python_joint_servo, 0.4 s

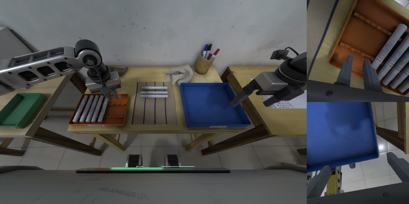R joints -7 102 4 129 98 -80 39, 310 -348 138, 0 0 -100, 0 -100 0, 110. L joints 71 50 -79 116 -103 91 -101, 389 184 64, 0 0 -100, -26 97 0, 21. Torso joints 330. Base. Head 0 56. Camera 111 0 440, 56 0 -83, 0 -100 0
right.servo_j([-0.124, 1.785, 0.069, 2.250, 1.702, -1.393, 0.688])
right.gripper.move(0.110)
left.servo_j([1.238, 0.868, -1.384, 2.018, -1.796, 1.595, -1.757])
left.gripper.move(0.021)
torso.move(0.330)
base.move(0.000, 0.000, 0.000)
head.move(-0.001, 0.980)

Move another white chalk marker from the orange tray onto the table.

left.servo_j([1.199, 1.057, -1.400, 2.123, -1.800, 1.532, -2.081])
head.move(-0.003, 0.978)
